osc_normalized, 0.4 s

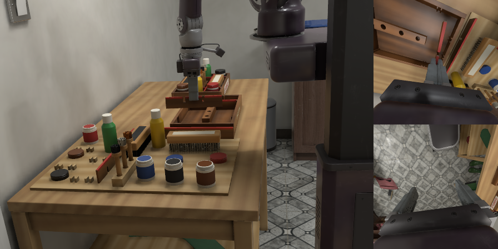R 312 -159 354, 0 0 -100, 0 100 0, 94. L 284 423 123, -1 2 -100, -100 -4 1, 4. Base. Camera -994 297 480, 94 11 -33, 9 -99 -8

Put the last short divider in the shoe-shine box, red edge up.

[0.004, -0.004, -0.002, 0.000, 0.000, 0.000, -1.00, 0.136, -0.146, -0.176, 0.005, 0.004, -0.175, 1.00, 0.000, 0.000, 0.000]
